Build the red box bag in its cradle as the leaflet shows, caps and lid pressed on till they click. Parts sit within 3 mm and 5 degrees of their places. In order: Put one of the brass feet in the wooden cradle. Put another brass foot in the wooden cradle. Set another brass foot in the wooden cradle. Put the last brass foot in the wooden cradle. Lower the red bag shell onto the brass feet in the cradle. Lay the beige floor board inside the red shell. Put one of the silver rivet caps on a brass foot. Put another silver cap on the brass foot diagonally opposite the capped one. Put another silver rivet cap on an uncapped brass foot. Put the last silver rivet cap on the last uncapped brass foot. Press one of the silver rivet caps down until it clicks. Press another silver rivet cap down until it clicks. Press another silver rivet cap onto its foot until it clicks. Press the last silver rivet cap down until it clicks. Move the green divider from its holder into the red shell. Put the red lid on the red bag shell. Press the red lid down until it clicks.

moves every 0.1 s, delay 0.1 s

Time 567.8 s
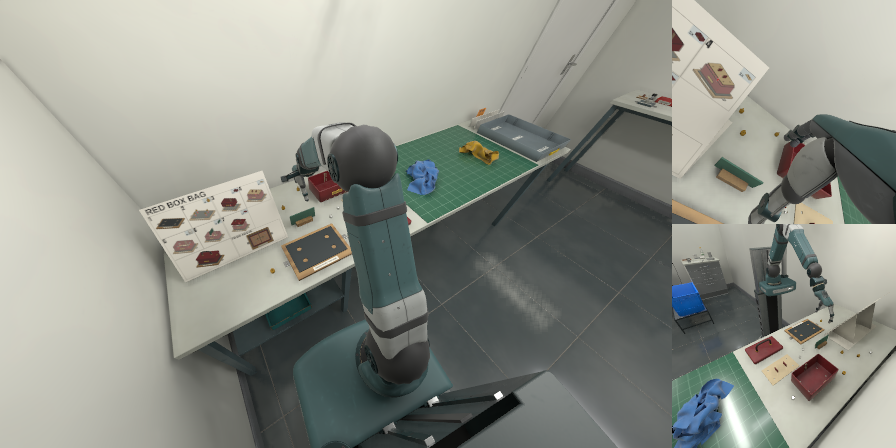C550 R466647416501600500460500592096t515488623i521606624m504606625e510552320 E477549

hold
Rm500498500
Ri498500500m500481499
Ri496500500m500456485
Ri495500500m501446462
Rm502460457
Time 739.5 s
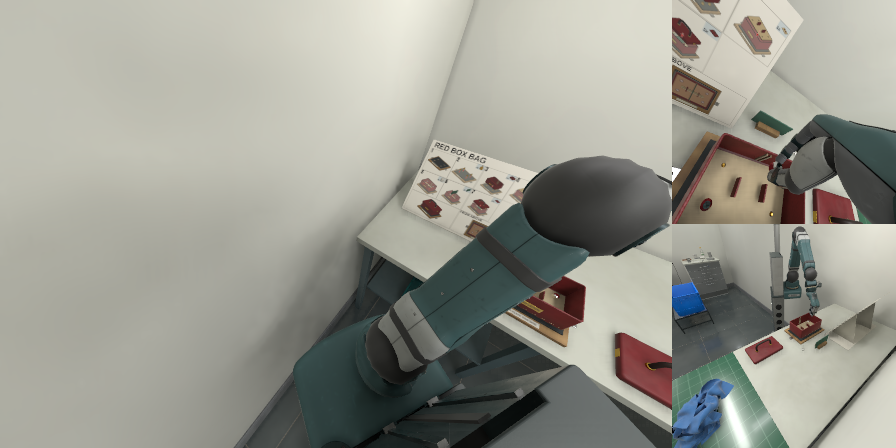C550 R653642334493599488585512551004t516533624i516559626m507545563e563545289 E477549

hold
hold
hold
E499500
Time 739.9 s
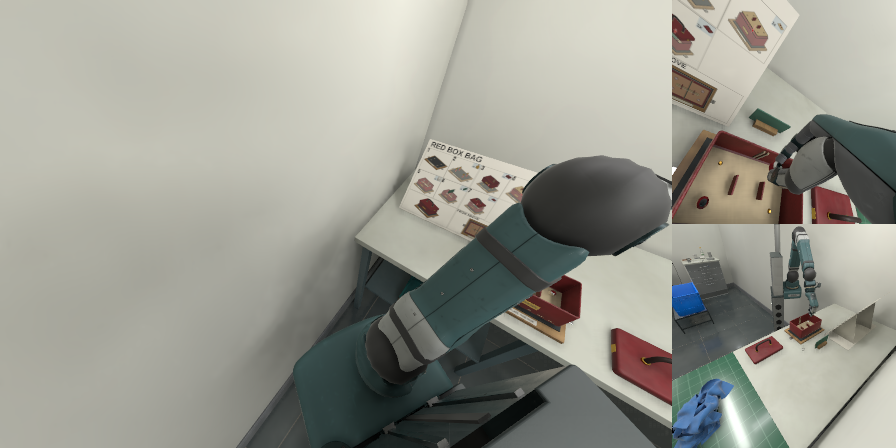C550 R653642334493599488585512551004t516533624i516559626m507545563e563545289 E477549

E486498
E459495
E425490
E393486
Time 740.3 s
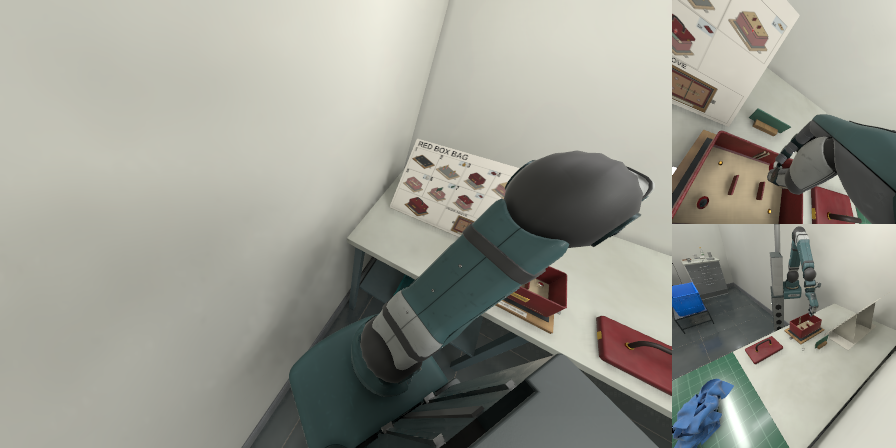C549 R643642347494599487580512558004t516533624i516559626m507545563e558545294 E472549

E369482
E357481
E359481
E375483
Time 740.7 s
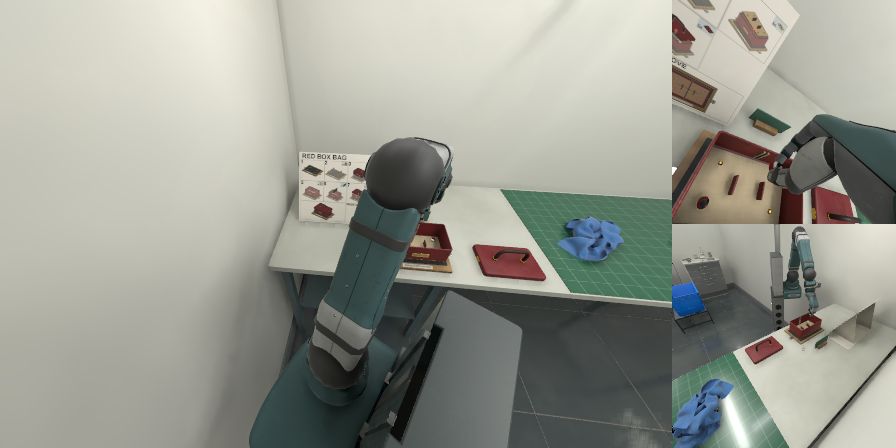C545 R563644402502599486539512591004t516533624i516559626m507545563e516546313 E441544

E403487
E439492
hold
hold
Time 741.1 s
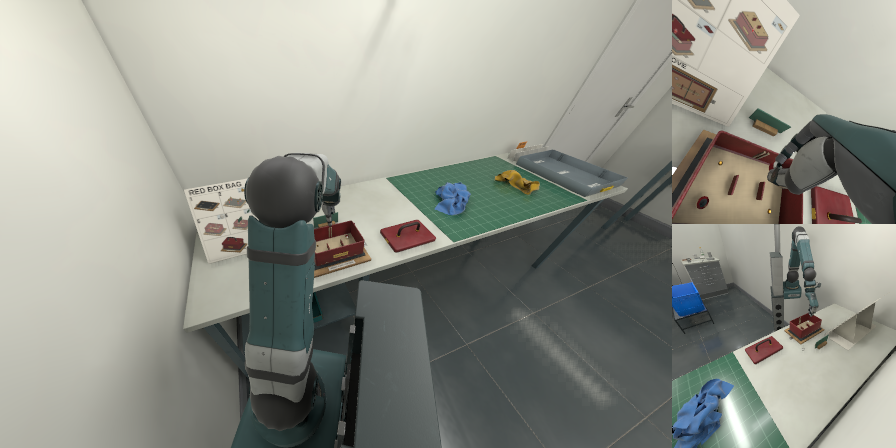C542 R491645412507599488500512599004t516533624i516559626m507545563e482548312 E418541

hold
hold
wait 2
R513504498500503500500
R527508496499506500500
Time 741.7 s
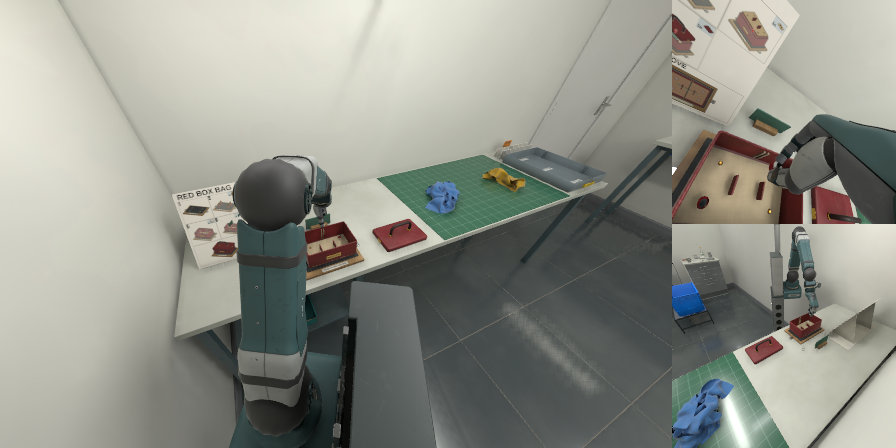C542 R486645411507599488498512599004t516533624i516559626m507545563e480548311 E417541

R534511495499507500500
R534510496499506500500
R532510496500506500500
R530509496500506500500
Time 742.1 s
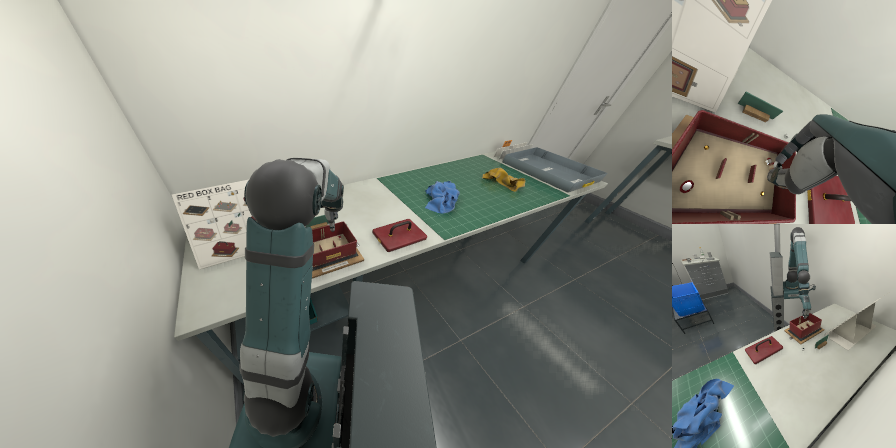C542 R498649410506599486507513599004t516533624i516559626m507545563e484549313 E417541

R526507496500505500500
R521506497500504500500
R516505497
R513503498499502500500
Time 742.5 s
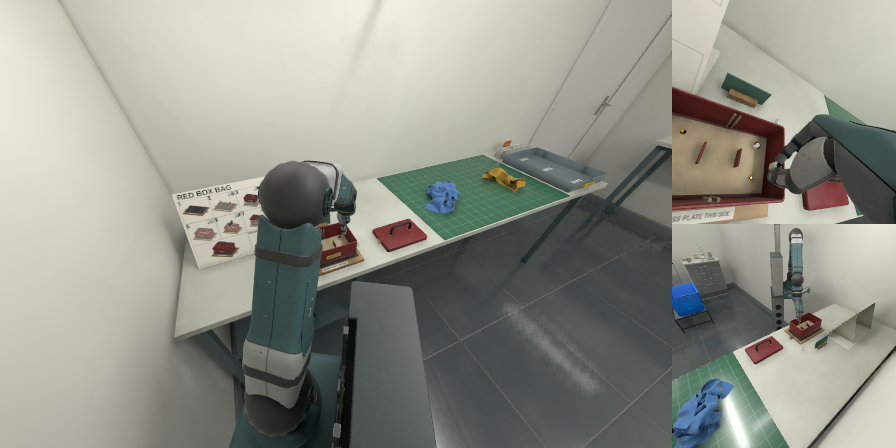C542 R509652409505599486514513598004t516533624i516559626m507545563e487550314 E417541

R510502499
R506502499500501500500
R503501499
R502500499
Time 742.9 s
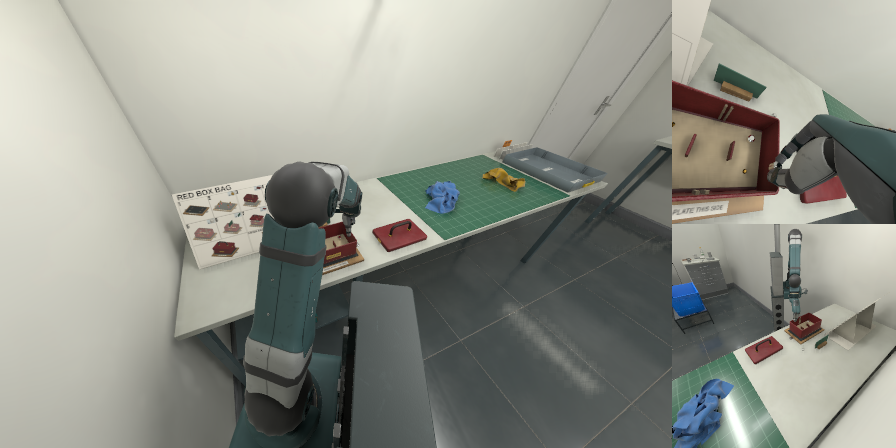C542 R513654408504599485517514598004t516533624i516559626m507545563e488551315 E417541

hold
hold
hold
R497510499
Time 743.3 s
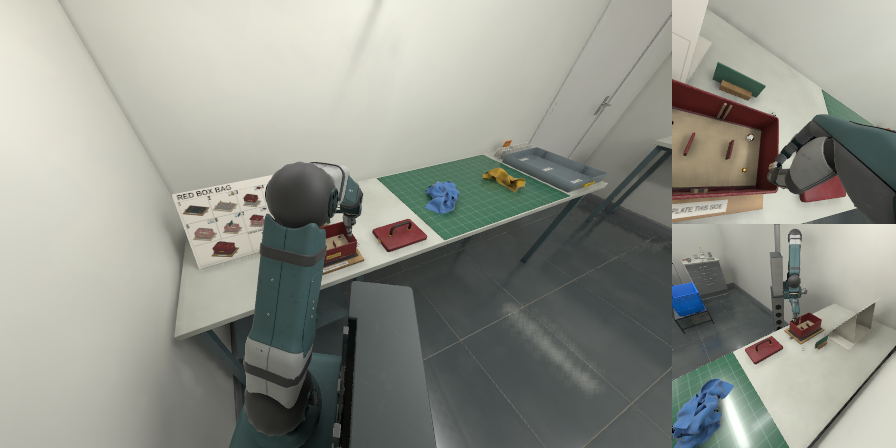C542 R513654408505599485517514598004t516533624i516559626m507545563e489551315 E417541

R495521499500499500500
R494527499
R494526500500499500500
R493524499500499500500t502511496
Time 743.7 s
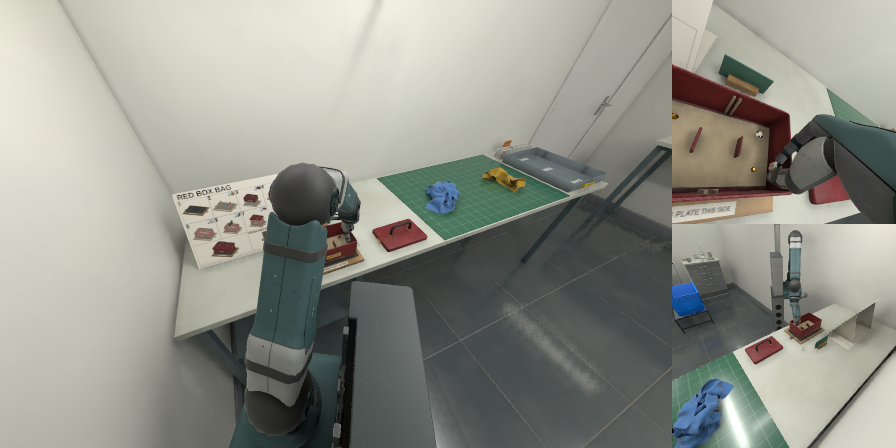C542 R511662407505599485516514598004t516533624i516559626m507545563e489552318 E417541

R494522499
R496518499500499500500
R499513500t501510497
R501508500
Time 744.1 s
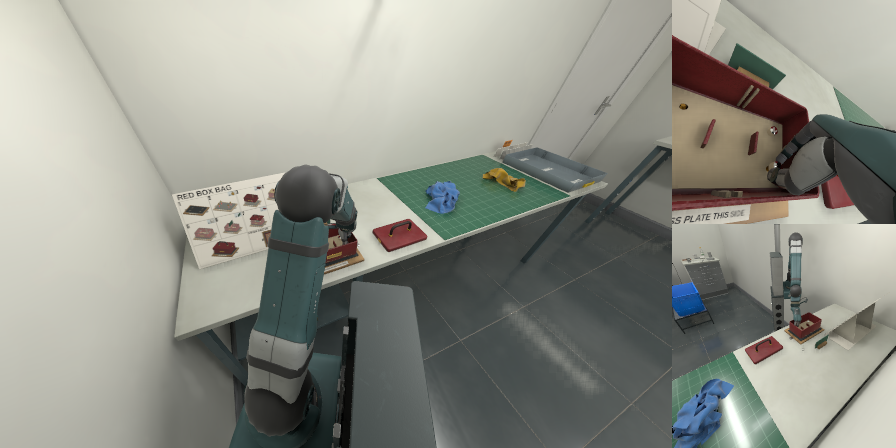C542 R509670407505599485514514598003t517534624i516559626m507545562e490555322 E417541

R501506500
R500504501
R500503501
R500503501
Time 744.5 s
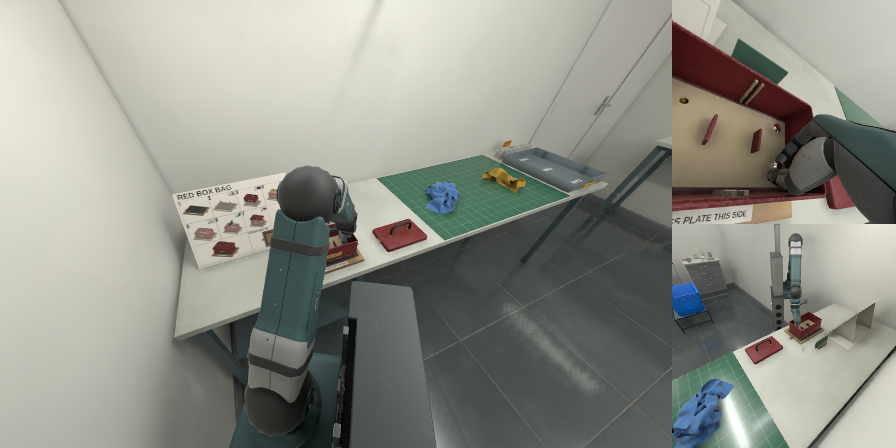C542 R510672407505599486514514598003t517534624i516559626m507545562e490556324 E417541

R500502500
hold
hold
Rt500507498i501491497
